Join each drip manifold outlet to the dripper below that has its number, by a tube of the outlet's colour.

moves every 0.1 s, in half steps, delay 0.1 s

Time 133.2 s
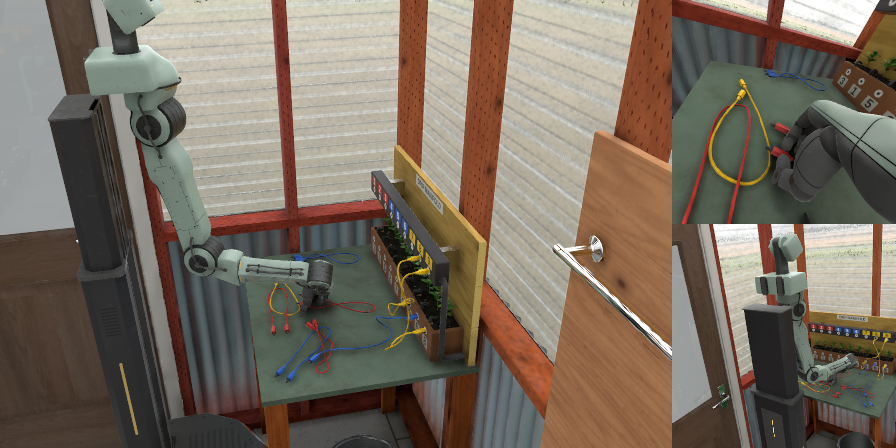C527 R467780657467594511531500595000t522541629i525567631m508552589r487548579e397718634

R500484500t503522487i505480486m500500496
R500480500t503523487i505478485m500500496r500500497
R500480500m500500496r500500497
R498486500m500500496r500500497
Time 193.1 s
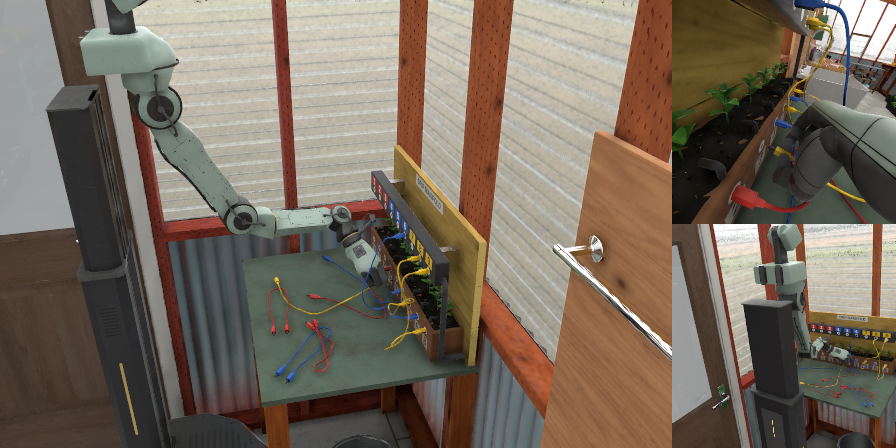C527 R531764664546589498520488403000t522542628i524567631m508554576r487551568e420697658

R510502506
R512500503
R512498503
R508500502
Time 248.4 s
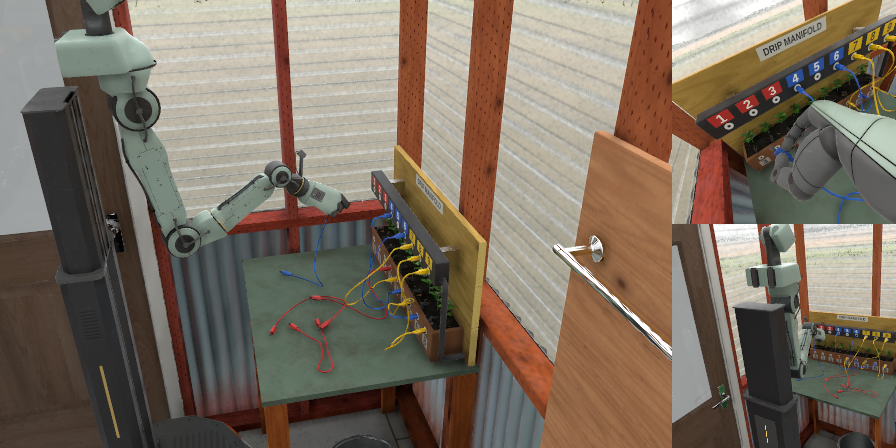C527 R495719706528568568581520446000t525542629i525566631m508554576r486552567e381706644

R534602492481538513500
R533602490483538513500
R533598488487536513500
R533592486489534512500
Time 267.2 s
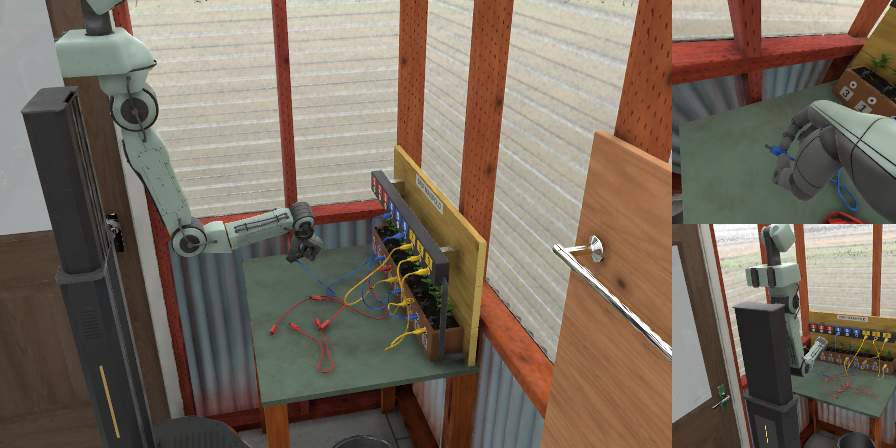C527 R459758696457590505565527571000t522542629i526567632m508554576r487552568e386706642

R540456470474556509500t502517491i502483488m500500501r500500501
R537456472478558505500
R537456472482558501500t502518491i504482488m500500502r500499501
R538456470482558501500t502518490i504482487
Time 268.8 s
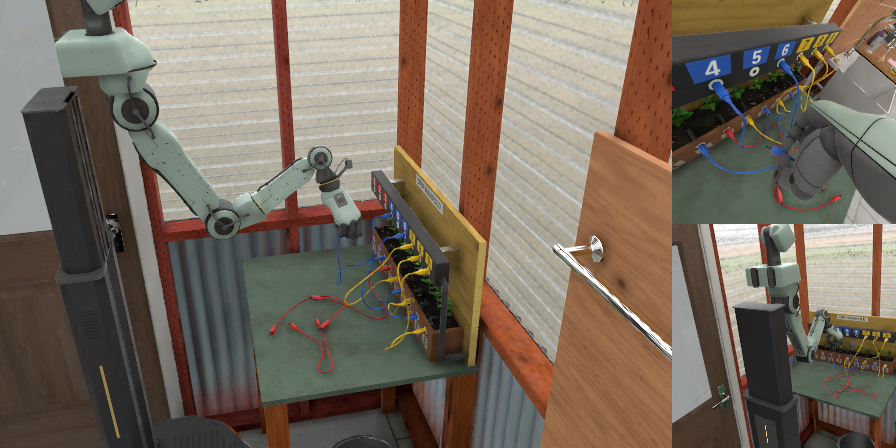C527 R504721669502596528549523416000t522542629i525567632m508554577r486552568e408697650

R583472476491548478500
R577480484491538478500
R563488491493526482500
R546494498495514488500
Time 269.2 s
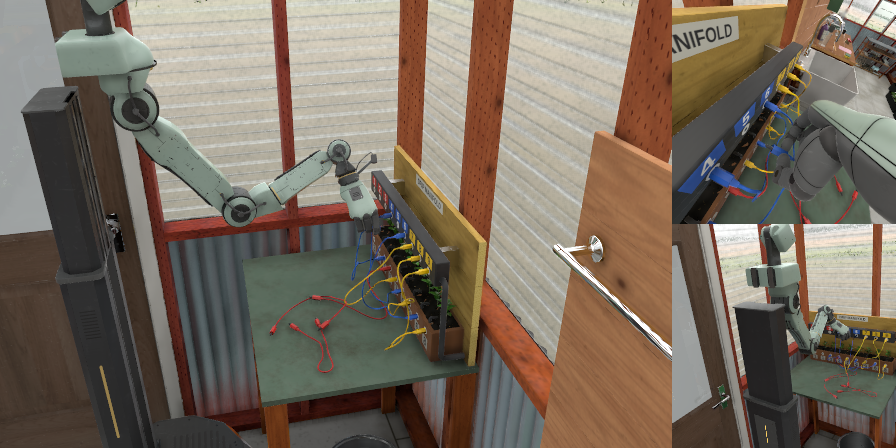C527 R524715664527595517519512403000t522542629i525567632m508554576r487552568e422688656

R530498501496506492500
R516498503
hold
R502500500
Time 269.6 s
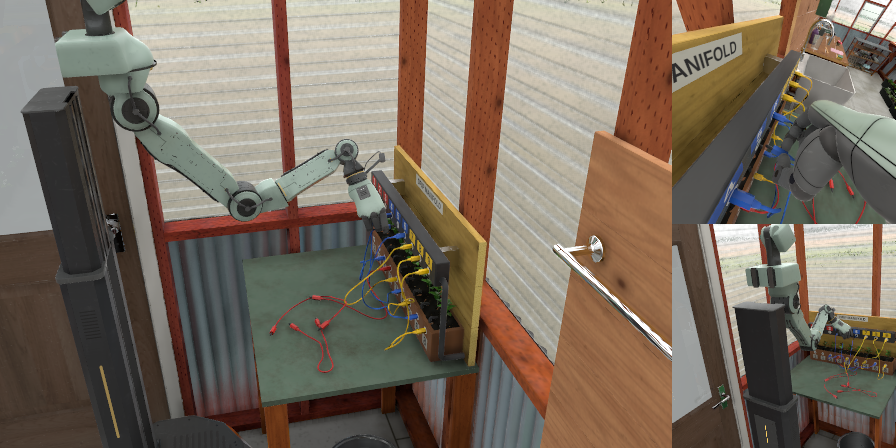C527 R529715664531594515517510402000t522542629i525567632m508554576r486552568e425685657

hold
R500500500
hold
hold
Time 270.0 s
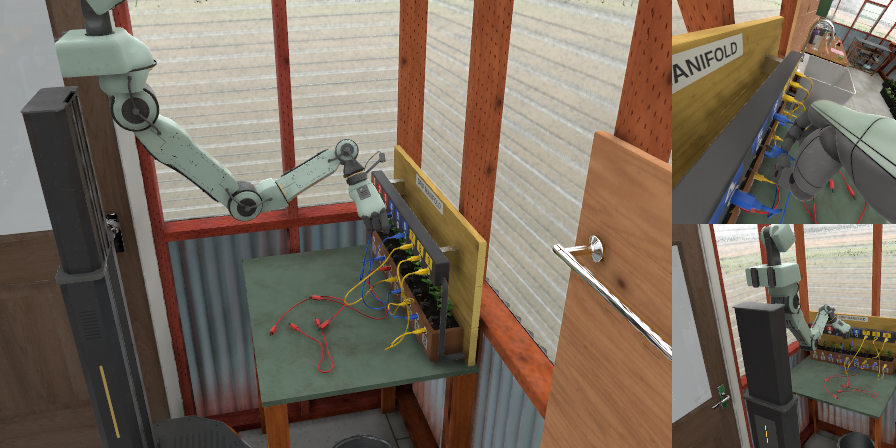C527 R529715664531594515517510402000t522542629i525567632m508554576r487552568e425685657

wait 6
R504500502
R506502504
R510502506
R512500505
R510500502
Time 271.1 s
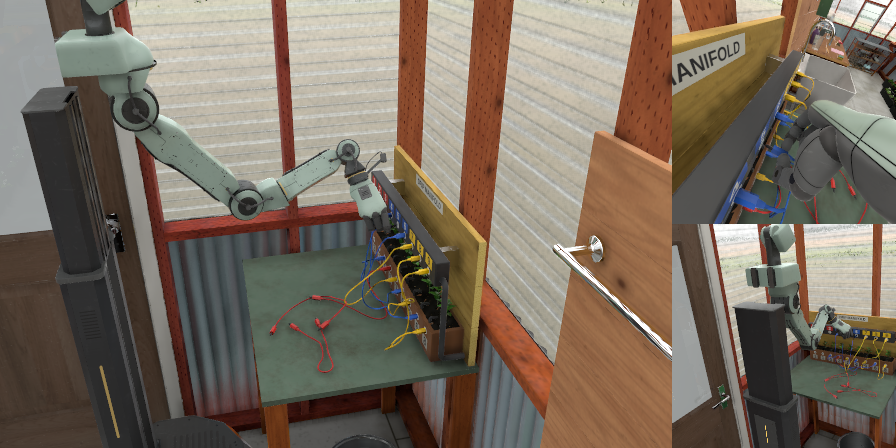C527 R530715665531594515517510402000t522542629i525567632m508554576r486552568e426684658

R508500500t503522487i505477482
R508496500
R508496500
R506498500
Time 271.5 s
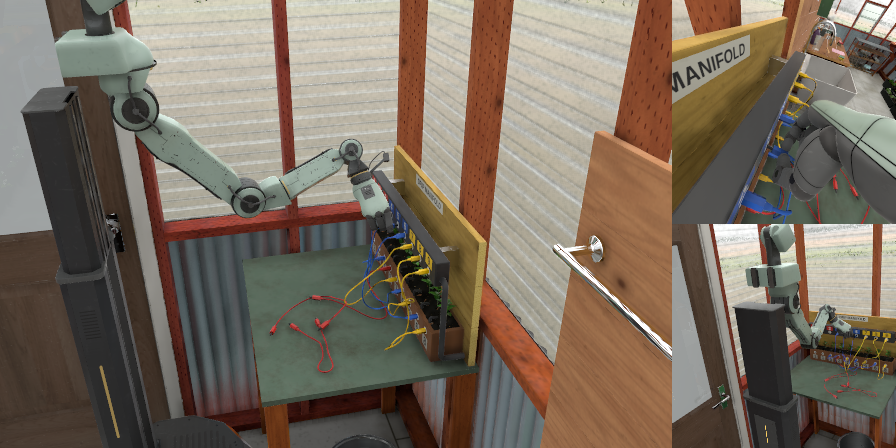C527 R532715665531594515517510402000t522542629i525567632m508554576r486552568e428683658

hold
hold
R506496498
R508494498
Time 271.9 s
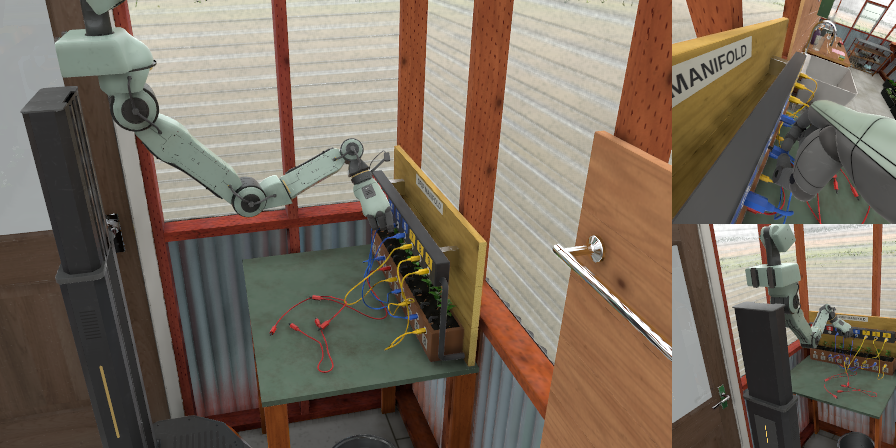C527 R533715665531594515517510402000t522542629i525567632m508554576r486552568e428682658

R510494500
R512494501
R518494503
R522494503
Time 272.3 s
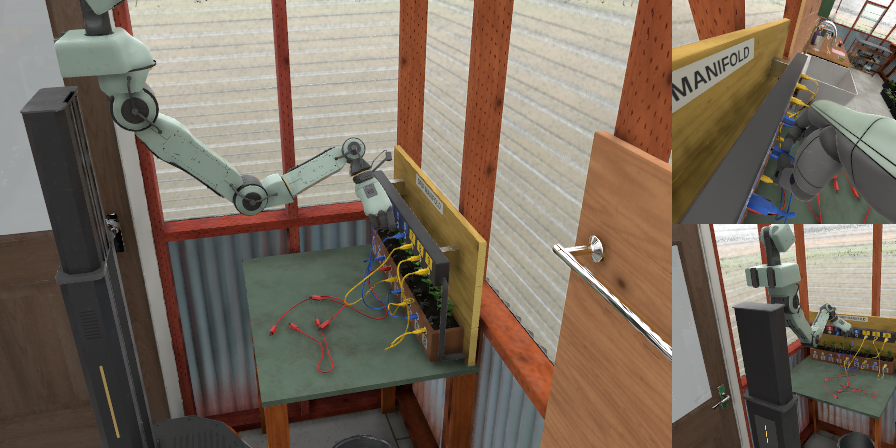C527 R534715666530594515517510402000t521542628i524567632m508554576r486552568e429682658

R524494505
R522494505
R520496505t506523487i505477483
R520496505
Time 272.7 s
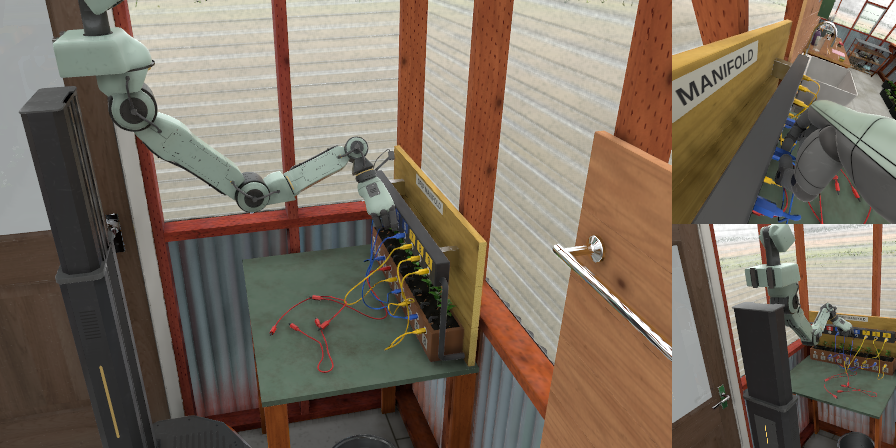C527 R536714666530594514517510402000t519543628i524567632m508554576r487552568e431679659

hold
R520496503
hold
hold
R512498503
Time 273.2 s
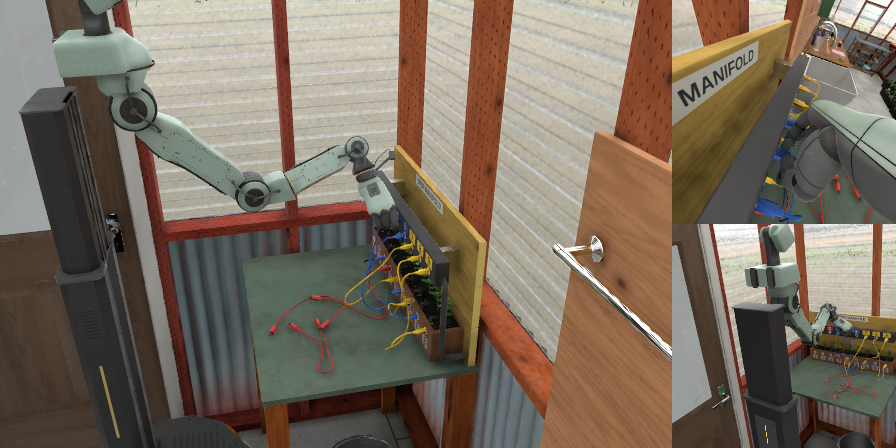C527 R536714666530594514517510402000t517543628i525567633m508554576r486552568e432679659

R504500500
R500502498
R496502498
R496502498
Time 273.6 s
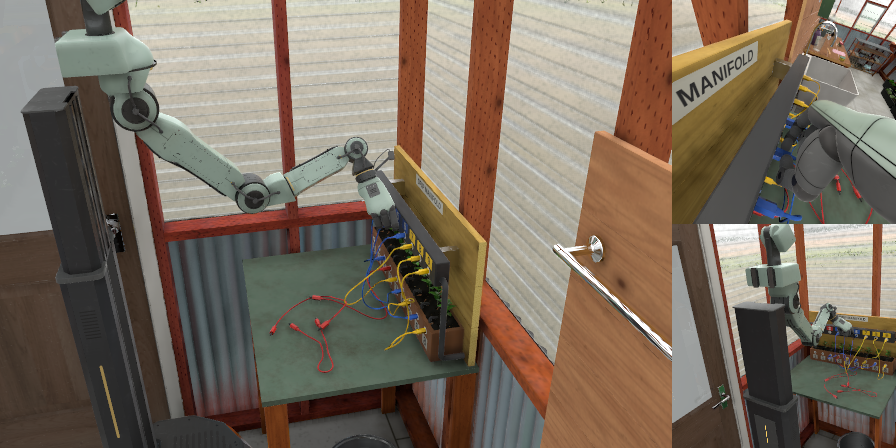C527 R536714666531594515517510402000t518543628i525567633m508554576r486552568e430681659

Rt507521488i505478484m500501499r500500499
Rt506517491i504482487m500501498r500501498
Rt505515493i503484489
Rt505517491i504482487
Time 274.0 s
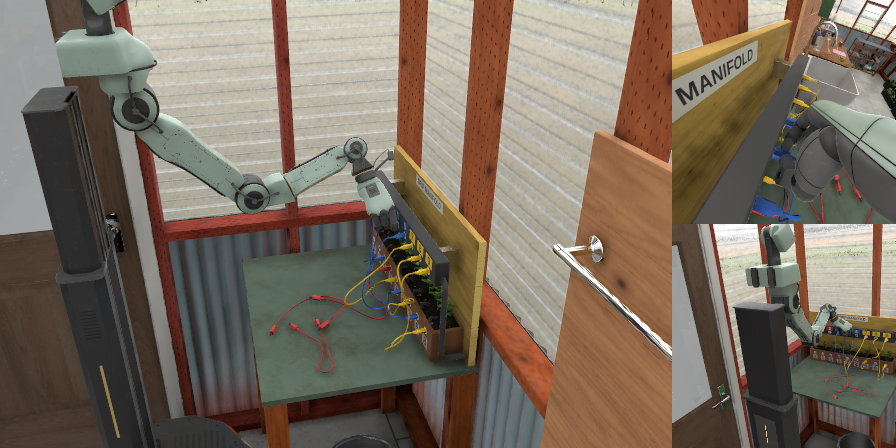C527 R536714666531594515517510402000t519543628i524567632m508555575r486552566e430681659

Rt506519489i505480485m500500501r500499501
Rt504515492i503484489
Rt501505498i501494497m500499500r499500500
R498500500t501500500i501500500m500500499r500501499
Rt500499500i500501500
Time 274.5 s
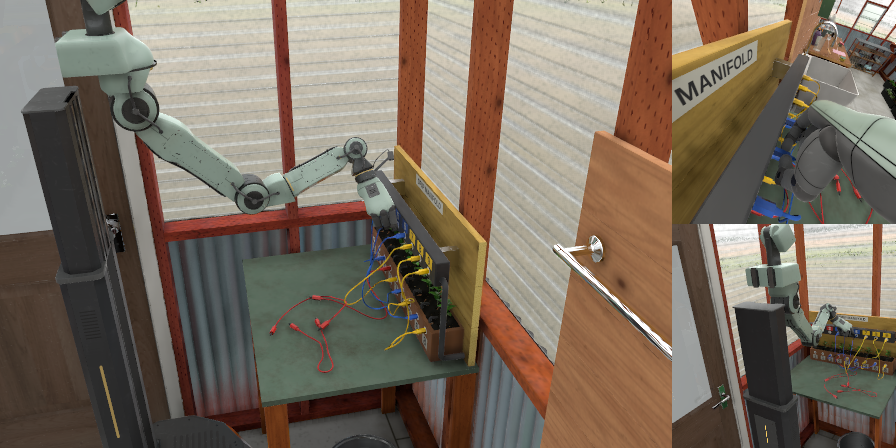C527 R535714666531594515517510402000t519542628i525567632m509554575r486552566e430681659

Rt500499500i500501500
Rt500499500i500502500
Rt500497500i500504500m500500501r500500501
Rt500495500i500505500
Rt500496500i500503500
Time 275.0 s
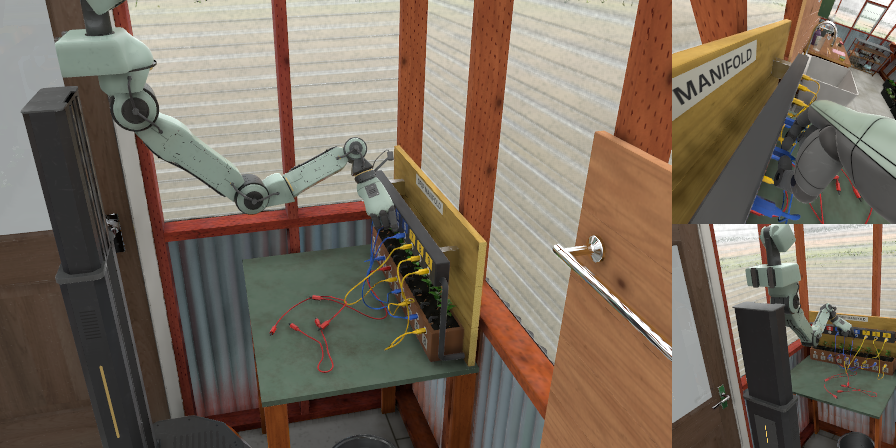C527 R535714666531594515517510402004t519539628i525571632m508555575r486553567e430681659

Rt501500500i499502499m500499506r500498505
Rt502502500m500499507r500496508
Rt502503501i499500499m500500507r500498506
Rt502502500i500499499m499500507r500499506
